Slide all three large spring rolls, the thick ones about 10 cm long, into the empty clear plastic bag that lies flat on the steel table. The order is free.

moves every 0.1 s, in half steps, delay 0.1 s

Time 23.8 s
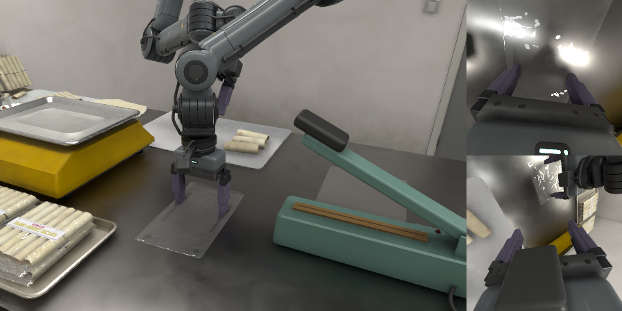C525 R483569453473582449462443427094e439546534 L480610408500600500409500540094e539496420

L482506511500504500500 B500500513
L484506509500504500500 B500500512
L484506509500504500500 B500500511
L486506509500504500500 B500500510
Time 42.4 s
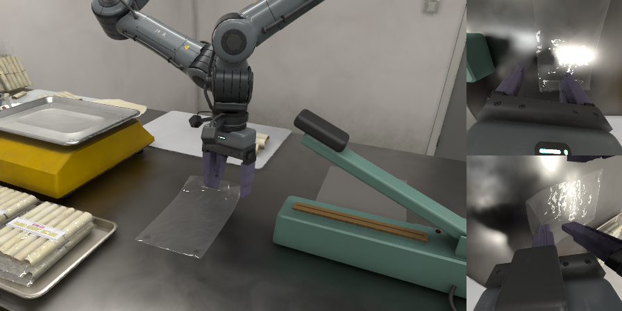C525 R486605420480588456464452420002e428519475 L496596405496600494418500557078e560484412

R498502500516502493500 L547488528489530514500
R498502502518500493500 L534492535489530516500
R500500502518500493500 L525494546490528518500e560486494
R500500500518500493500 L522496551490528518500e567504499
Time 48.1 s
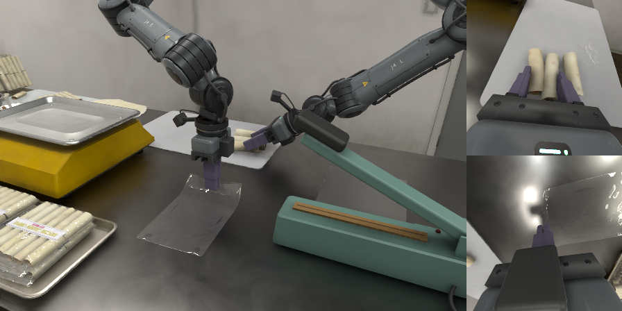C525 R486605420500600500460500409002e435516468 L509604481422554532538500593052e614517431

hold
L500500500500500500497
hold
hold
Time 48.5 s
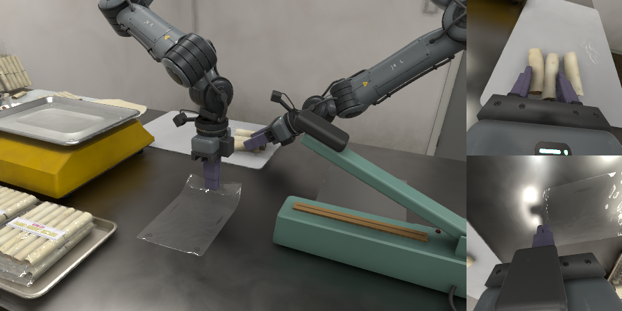C525 R486605420500600500460500409002e435516468 L509604481422554532538500593049e614517432

hold
hold
hold
hold
hold
hold
hold
hold
L500502500500500500497
L500502500500500500496
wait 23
R500500500509500496500e507486485 L500474500e504484489
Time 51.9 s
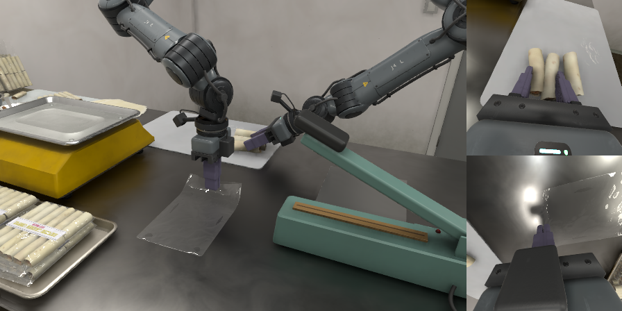C525 R486605420500600500460500409002e435516468 L509604481422554532538500593046e614517432

R500500500518500491500e515476475 L498450498500496498500e513474486
R501498496520500492500e520472471 L495452487500490500497e519480496
R500500500520502492500 L494468480500484500500e520492504
R502500502513500495500e516486483 L491480476500476500500e518502512
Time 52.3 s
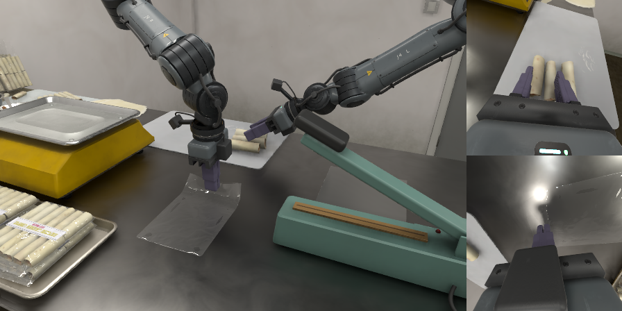C525 R486605420505599512460513409002e437512464 L508596479421554528533500594045e616513430

L490488471500472500500
L488494469500470500497
L487498465500466502500
L487502463500464502497
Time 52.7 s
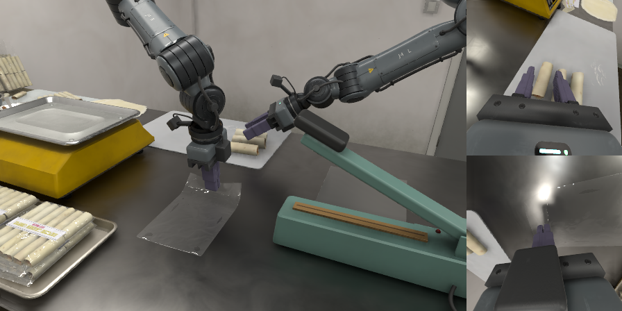C525 R486605420507598516460517410002e439510462 L506593473417555510512500599040e620515433

L490502461500466500500
L489502463500466500497
L489502463498464500500
L491502465498466500497
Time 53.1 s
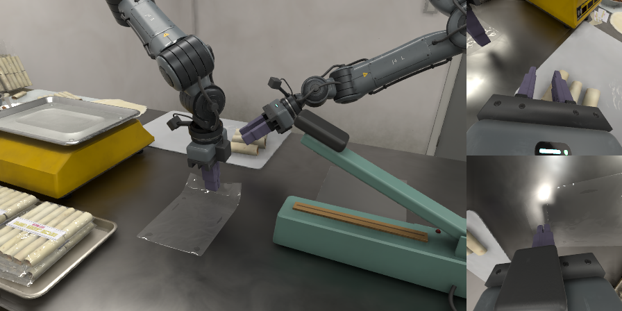C525 R486605420507598516460517410002e439510462 L503594464417555487485500599034e620521439

L491502463500466500500
L491500462500464500497
L491500463500464500500
L491502465498466500497e468534526
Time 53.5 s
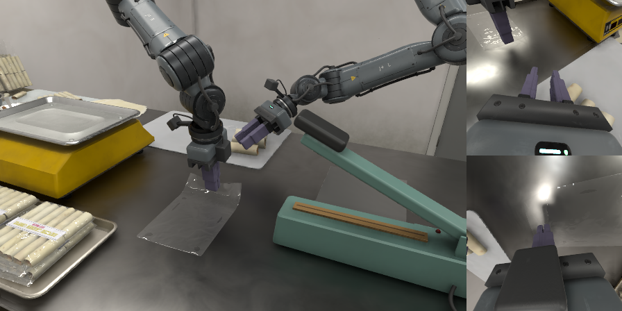C525 R486605420507598516460517410002e439510462 L501594456424555466459500591028e618528445

L491502465498466500500e462536527
L488502469500466500497e459538532
L488504471500464500500e454538538
L485504472498464500497
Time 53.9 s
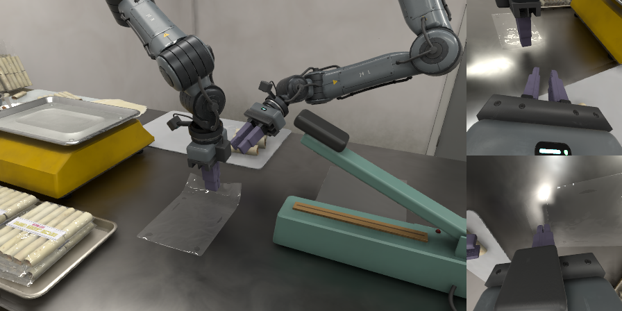C525 R486605420507598516460517410002e439510462 L499595448435555447436500577022e610536452

L485504474498466500500
L484504476500466500497
R500500500 L484504478500466500500
L484504478500466500497e435528556
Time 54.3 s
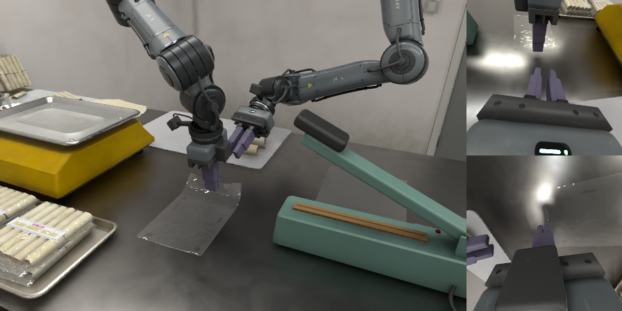C525 R486605420507598516460517410002e439510462 L496596443452555432418500558016e598543461

L486504481500466500500e440524563
L492504488500480500497e461514543
hold
L503498496498498500497
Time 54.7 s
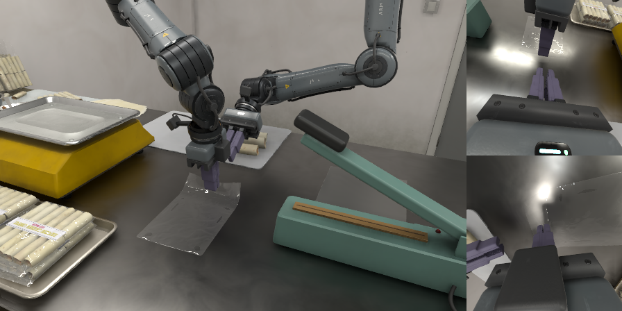C525 R485605420507598516460517410002e439510462 L493597440465555424409500541009e587548472

hold
L497500504500500500497
hold
hold
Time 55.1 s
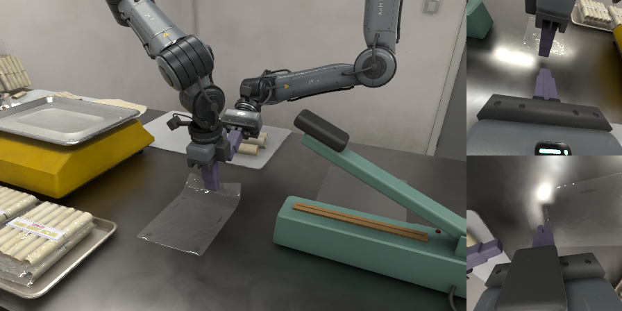C525 R486605420507598516460517410002e439510462 L493596440466554423409500541000e586548473

L506496509500516500540
L512490519500530500540
L520490522500534498540
L517490526502536498540
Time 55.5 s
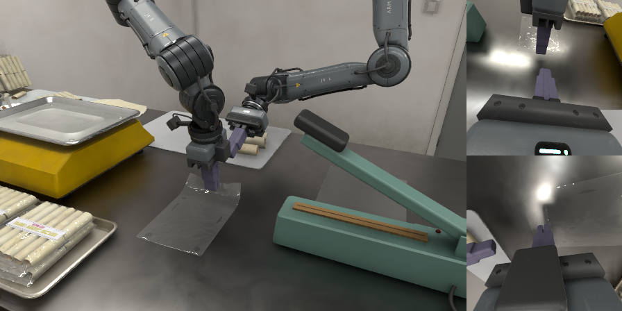C525 R486605420507598516460517410002e439510462 L495595442455554429416500554000e593547469

L515488526502536500540
L518488524500536500540
L517490526500536500540
L515492528502536500540
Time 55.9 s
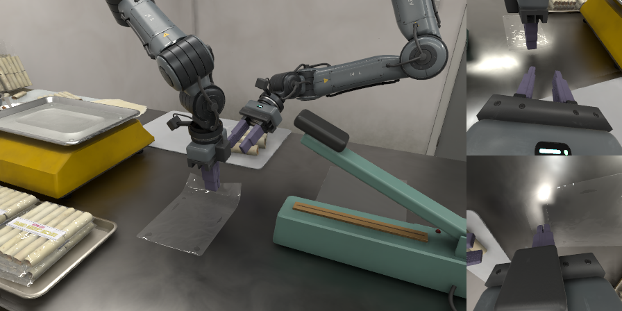C525 R486605420507598516460517410002e439510462 L499593448438555444433501575044e608540459

L514494529502534500531
L514496531500534500500e539458459
L514498533500536500500
L512500533500536500500
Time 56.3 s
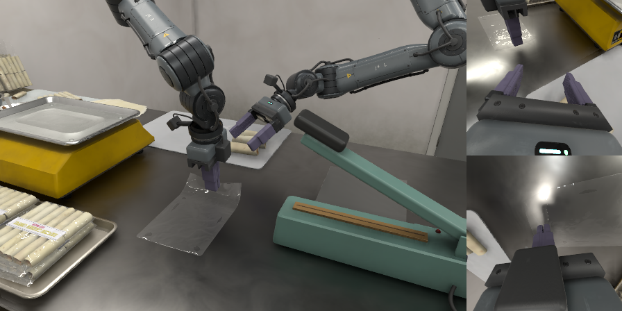C525 R486605420507598516460517410002e439510462 L502591455426556463455501589082e618531450

L511502537500536500500
L512504539502534500500
L513502537502534500500
L513502537500536500500
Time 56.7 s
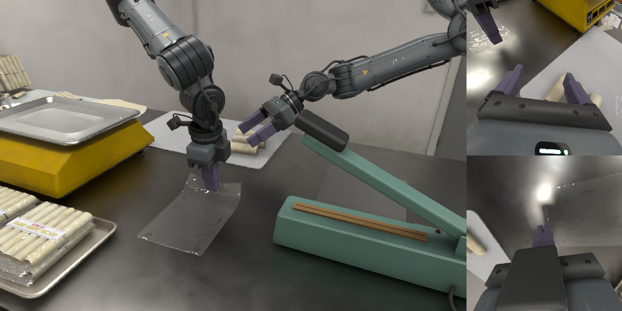C525 R486605420507598516460517410002e439510462 L505592464419556484481500598082e624523444

L513502537500536500500
L513504537500536500500
L513504537500534500500
L515504538500534500500
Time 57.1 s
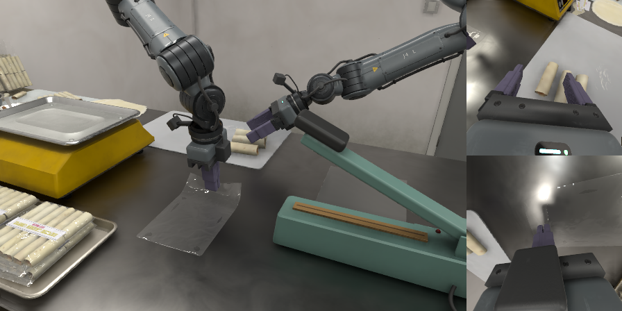C525 R486605420507598516460517410002e439510462 L508592472417556506508501600082e626517439

L515502538500536500500
L514502533500534498500
L508502520502520498500
L503500507502506500500
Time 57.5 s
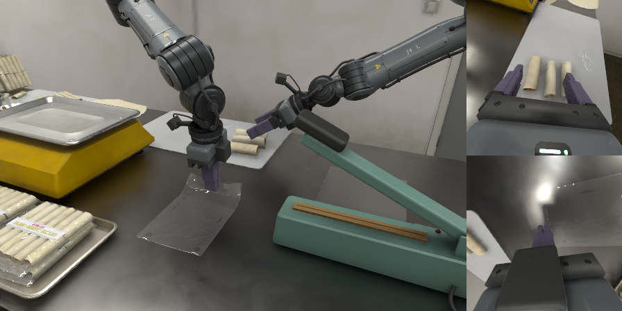C525 R486605420507599516460517410002e439510462 L511593479422556526532500595082e624513435

hold
hold
L492520498500498500503e484510499
L487540502
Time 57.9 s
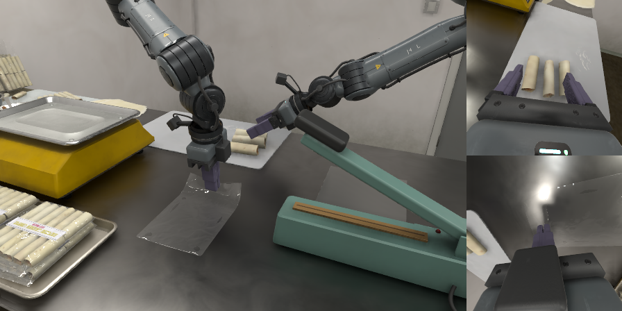C525 R486605420507598516460517410002e439510462 L511593480422556527533500594082e624513434

L487542503500498500500
L491538502
L494534501
L494528501
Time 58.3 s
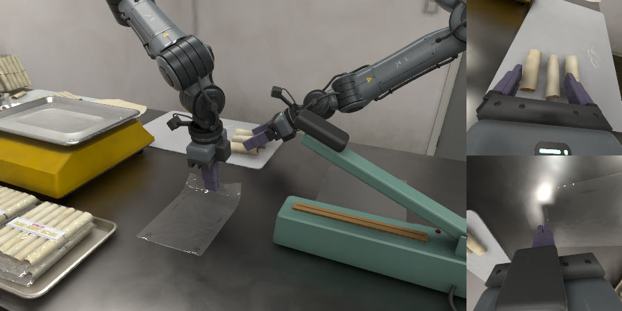C525 R486605420507598516460517410002e439510462 L509603480421556526532500595085e619518435

L498516502
L500506502
hold
hold
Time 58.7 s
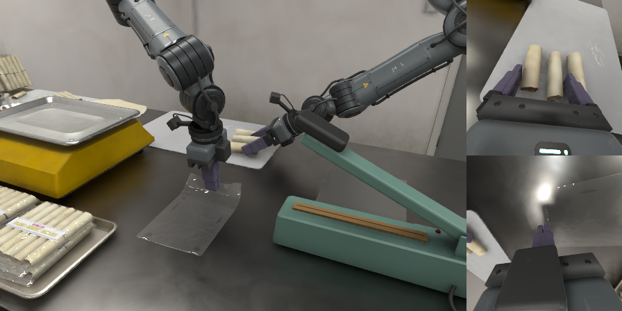C525 R486605420507598516460517410002e439510462 L508606480421556526532500595085e617520436

L500500500500500500497
hold
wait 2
L500500500500500500497
hold
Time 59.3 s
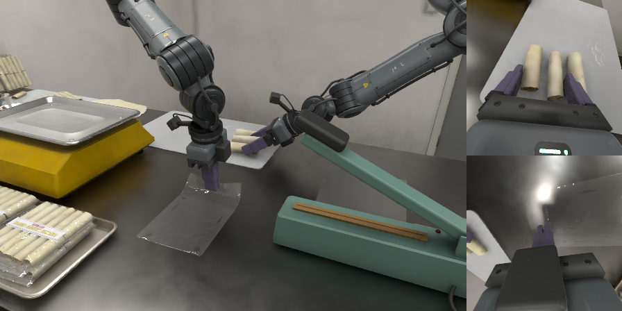C525 R486605420507598516460517410002e439510462 L508606480421556526532500595079e617520436

L500500502500500500497
hold
L500500500500500500497
hold
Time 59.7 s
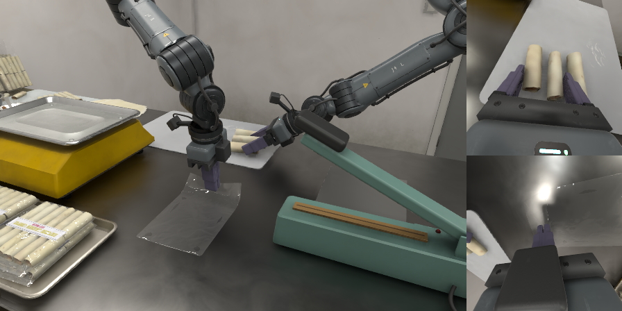C525 R486605420507598516460517410002e439510462 L508606481421556526532500595073e617520436

L500500500500500500497
hold
L500500500500500500497
hold
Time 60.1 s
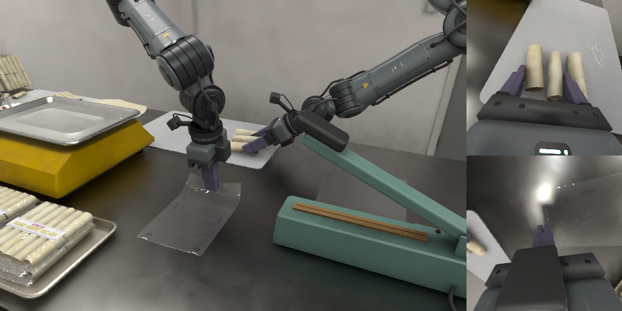C525 R486605420507598516460517410002e439510462 L508606481421556526532500595067e617520436

L500498500500500500497
hold
L500500500500500500497
hold
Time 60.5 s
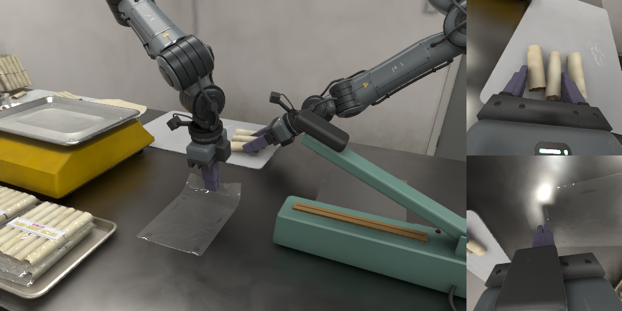C525 R486605420507598516460517410002e439510462 L508605481421556526532500595061e617520436

L500500500500500500497
hold
L500500500500500500497
hold
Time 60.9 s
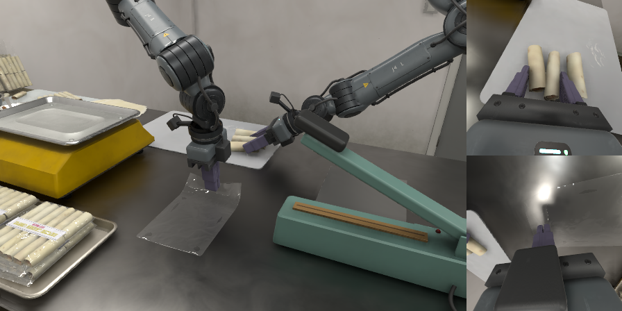C525 R486605420507598516460517410002e439510462 L508605481421556526532500595056e617520436

L500502500500500500497
hold
L500500500500500500497
hold
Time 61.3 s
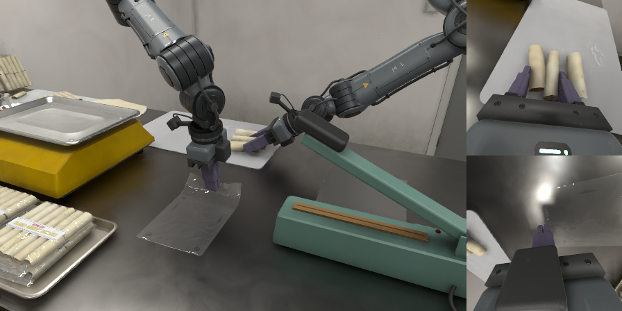C525 R486605420507598516460517410002e439510462 L508606481421556526532500595052e617520436

L500500500500500500497
hold
L500502500500500500497
hold
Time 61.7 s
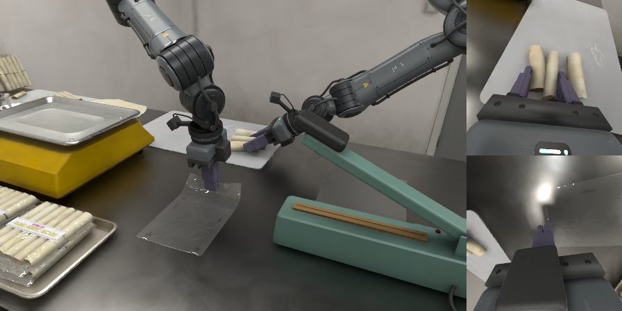C525 R486605420507598516460517410002e439510462 L508605481421556526532500595048e617520436

L500500500498500500497
hold
L500502500500500500497
hold
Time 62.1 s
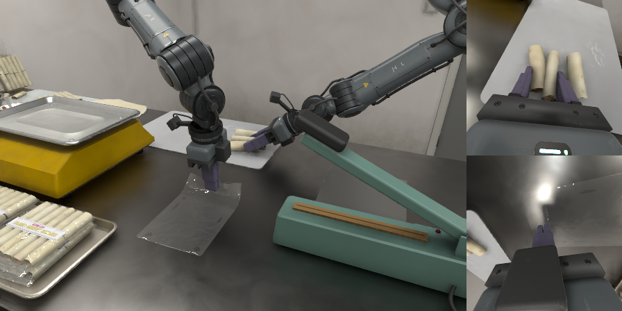C525 R486605420507598516460517410002e439510462 L508605481421556526532500595045e617520436

hold
hold
hold
hold
hold
hold
hold
hold
hold
hold
L500500500500500500497
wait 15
L500492500
L500482500
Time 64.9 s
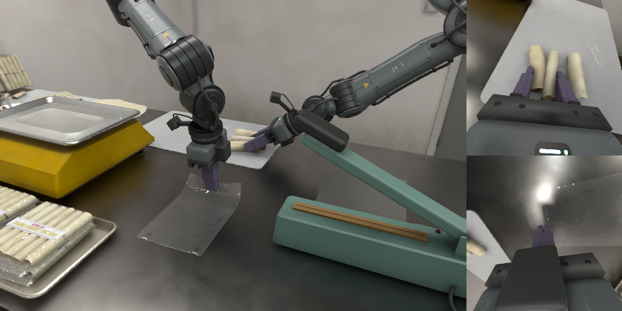C525 R486605420507598516460517410002e439510462 L508605480421556526532500595044e617520436

L500474500500500500497
L500466500
L500460500
L498460500
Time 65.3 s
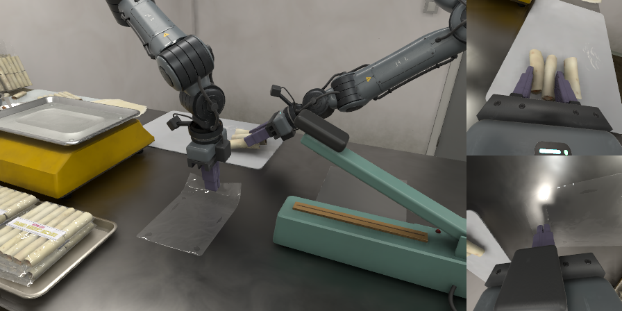C525 R486605420507598516460517410002e439510462 L508600481421556526532500595044e619518435

L498474500500500500497
hold
hold
L500500500500500500497
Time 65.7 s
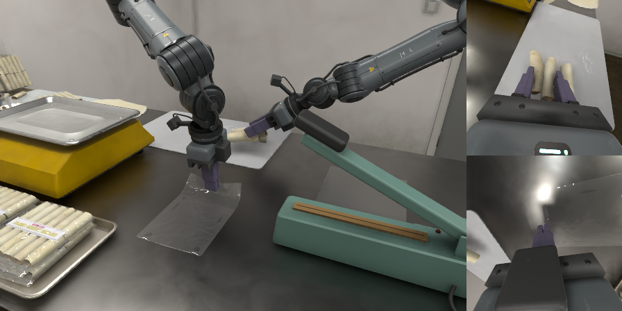C525 R486605420507598516460517410002e439510462 L508594480421556526531500595041e621515434

L500500500500500500497
L500500500500500500497
L500500500500500500497
L500500500500500500497
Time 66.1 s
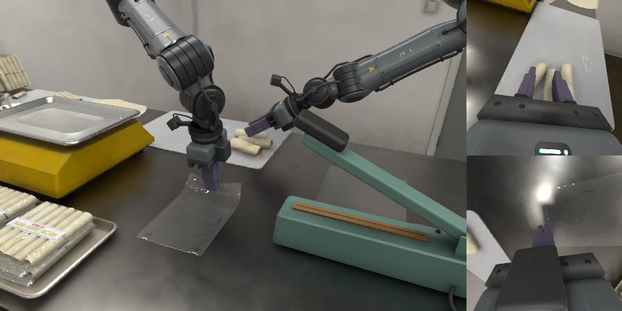C525 R486605420507598516460517410002e439510462 L508594480421556526531500595035e621515434

L500500500500500500497
L500500500500500500497
L500500500500500500497
L500500500500500500497
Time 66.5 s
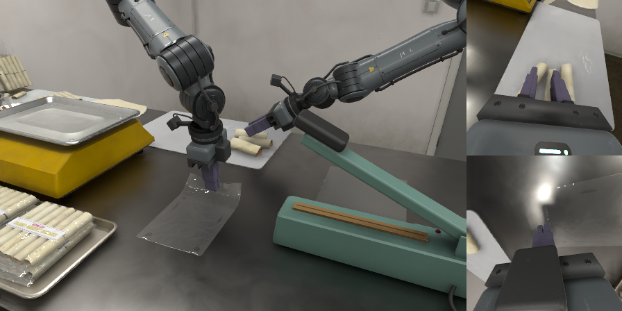C525 R486605420507598516460517410002e439510462 L508594480421556526531500595029e621515434

L500500500500500500497
L500500500500500500497
L500500500500500500497
L500500500500500500497
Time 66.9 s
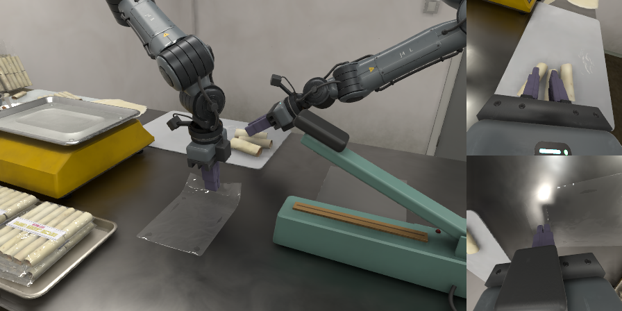C525 R486605420507598516460517410002e439510462 L508594480421556526531500595023e621515434

L500500500500500500497
L500500500500500500497
L500500500500500500497
L500500500500500500497
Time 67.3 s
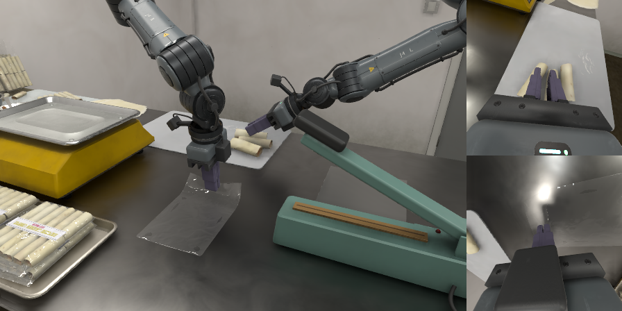C525 R486605420507598516460517410002e439510462 L508594480421556526531500595017e621515434

L500500500500500500497
L500500500500500500497
L500500500500500500497
hold
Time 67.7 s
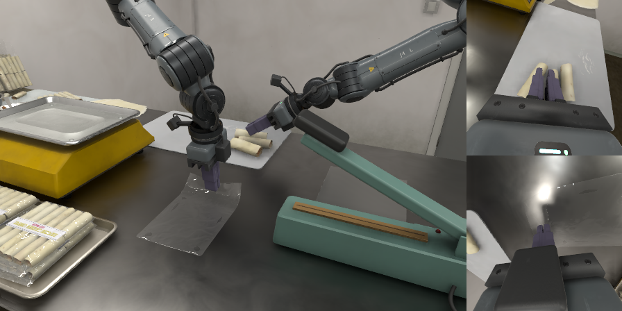C525 R486605420507598516460517410002e439510462 L508594480421556526531500595011e621515434

L500500500500500500497
hold
L500500500500500500540
L500502498500506500540
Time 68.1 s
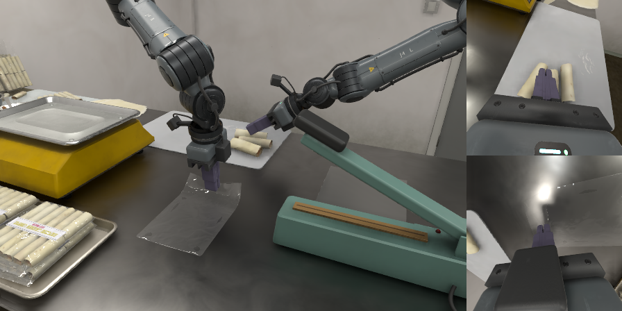C525 R486605420507598516460517410002e439510462 L508594480421556526531500595001e621515434

L502504492502516500540
L501504486502522502540
L501504484500524502540
L501504486500524500526
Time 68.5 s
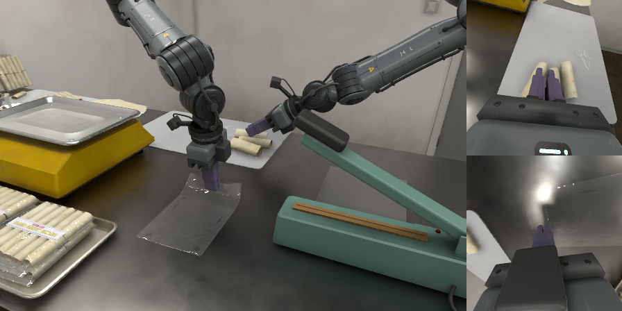C525 R486605420507599516460517410002e439510462 L508595479424555534541500591018e619513431

L501504486502524500500
L501504484502526500500e465482470
L503506484500526500500e463482470
L502504490500518500500e473488480
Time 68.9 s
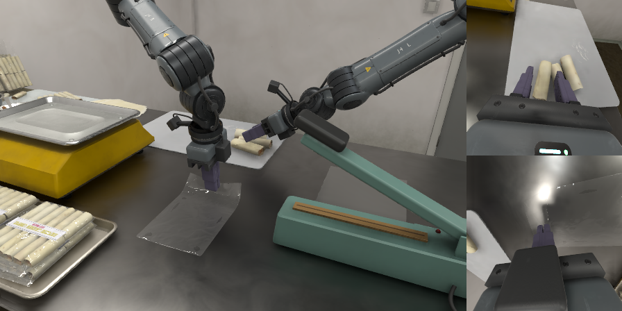C525 R486605420507598516460517410002e439510462 L509596476432555548558500582044e613509425

hold
L500500500
hold
hold
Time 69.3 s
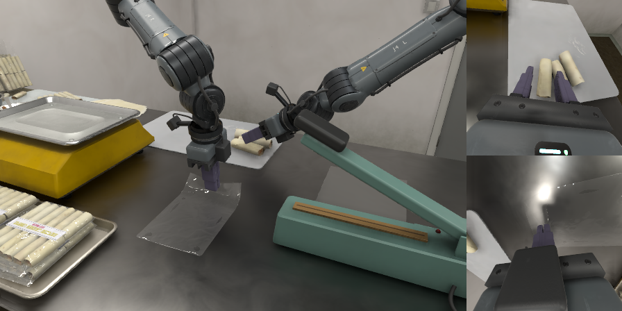C525 R486605420507598516460517410002e439510462 L509596474436554554564500577044e609508423

L502508500500498500500
L507522504500494500500
L507528506500494500500
L502528509500496500500
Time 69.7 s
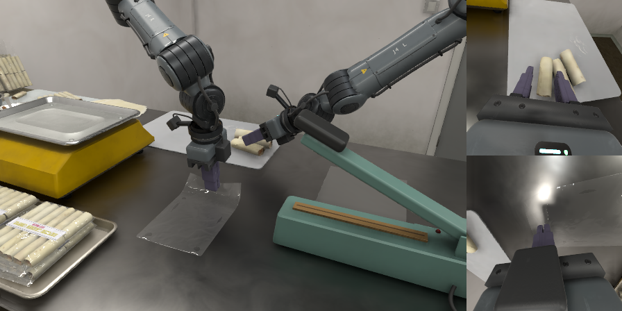C525 R486605420507598516460517410002e439510462 L510599474435555552562500578044e610509424

L496526507
L493524507500498500500
L493516505
hold
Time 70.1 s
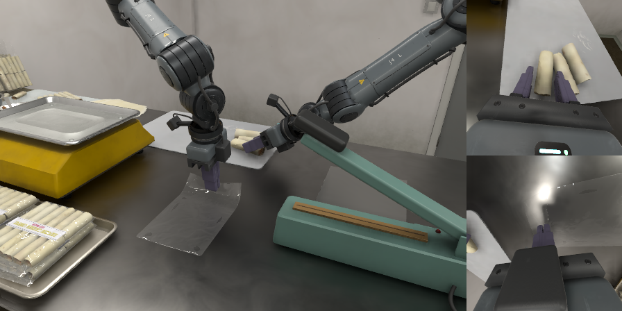C525 R486605420507598516460517410002e439510462 L509605476433554551561500579044e608513426

L500502500
hold
hold
L500500500500500500497
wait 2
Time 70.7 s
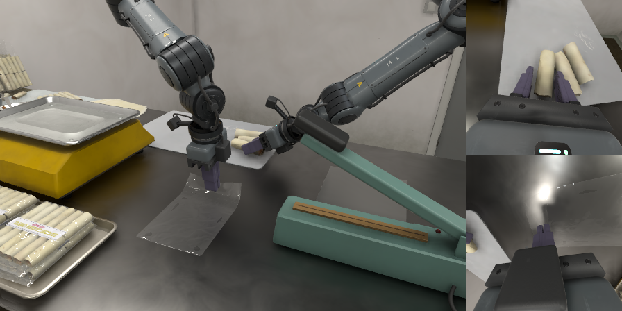C525 R486605420507598516460517410002e439510462 L509605476433554551560500580044e608514426

hold
L500500500500500500497
hold
L500500500500500500497
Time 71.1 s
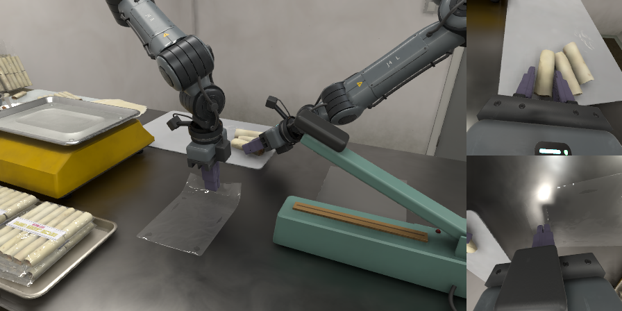C525 R486605420507598516460517410002e439510462 L509605476433555551560500580038e608514426

hold
L500500500500500500497
hold
L500500500500500500497
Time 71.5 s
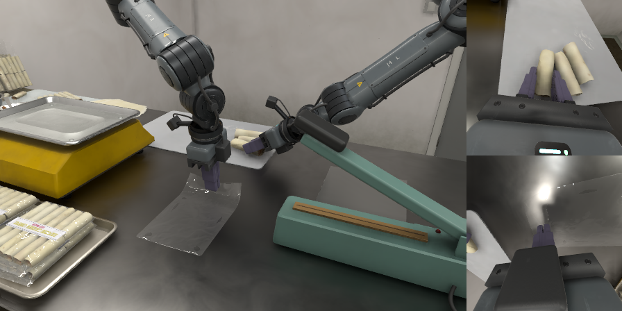C525 R486605420507598516460517410002e439510462 L509605476433554551561500580032e608514426

hold
L500500500500500500497
hold
L500500500500500500497
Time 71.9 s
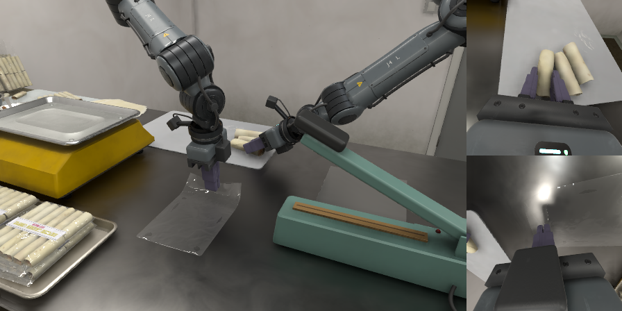C525 R486605420507598516460517410002e439510462 L509605476433554551561500580028e608514426

hold
hold
R500498500507500497500 L500474498500498500500
R500496500513500495500e521488486 L499450496500496500500
R500496498 L496450491500488500500
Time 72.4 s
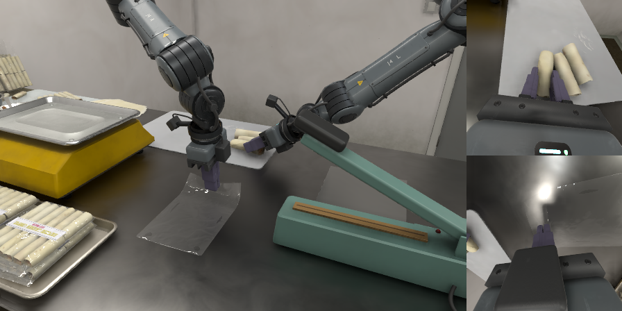C525 R486605420507598518460519410002e440510461 L509603476433554551560500580026e609513426

R498498500504500499500 L493464486500480502500
R499502504 L491480486500474500500
L490490478500470500500
L489496473500466502500
